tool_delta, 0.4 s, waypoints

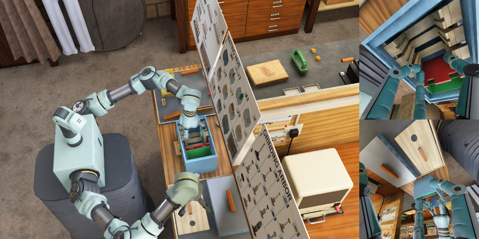R -31 1298 618, 8 93 36, -63 -23 74, 101, tips 0 -109 130, 29 16 146, -29 17 147. L -51 1402 951, -10 98 -15, 98 13 18, 36, tips 0 64 146, 7 -1 145, -7 -1 146. Base. Camera 1527, -5 80 60, 100 7 0

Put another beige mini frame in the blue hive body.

R500500500500500500501t500500500i500500500m500500500 L501500503500503500531t500523493i502484504m498485504 B500500500
